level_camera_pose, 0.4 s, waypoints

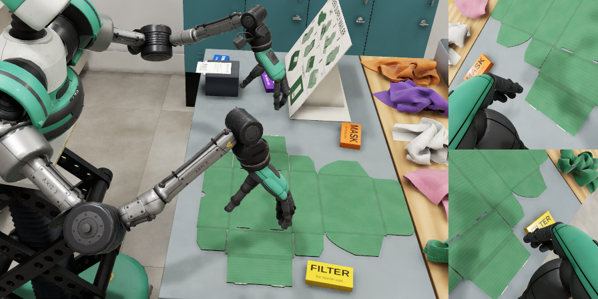R 83 770 815, -31 94 -12, 94 32 11, 96, tips 15 -12 123, 21 106 124, 4 106 125, -13 107 122, -28 104 102. L 120 774 1300, -26 96 14, -84 -29 47, 96, tips 15 12 123, 21 -106 124, 4 -106 125, -13 -107 122, -28 -104 102. Base. Camera 1719, 1 60 80, 100 -2 0
R521692454469594488594532511096t500500500i500500500m500500500r500500500l500500500 L530694575474596514416471547096t500500500i500500500m500500500r500500500l500500500 B500500500

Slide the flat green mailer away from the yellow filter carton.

L530694575474596514416471547090t543464497i502482490m500488498r500493497l499499499
